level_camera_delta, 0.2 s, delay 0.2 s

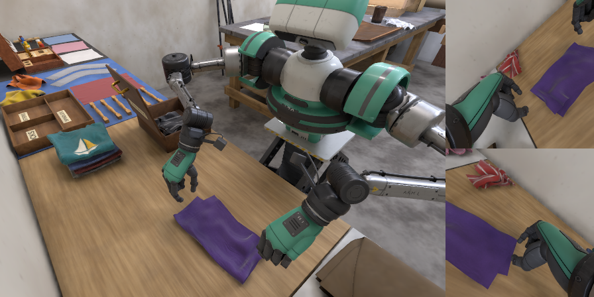R -103 553 477, 13 99 1, -71 10 -70, 18, tips 15 24 124, 15 69 126, 7 44 74, -10 41 66, -22 39 59. L 113 519 289, -5 100 8, 88 0 47, 18, tips 15 -24 125, 15 -70 126, 6 -44 74, -10 -40 66, -21 -39 60. Base. Camera 641, 0 63 78, 100 0 0

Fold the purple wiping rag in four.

R548519526495500507499t500499500i500500500m500500500r500500500l500500500 L485544545501489499499t500500500i500500500m500500500r500500499l500500500 B500500500
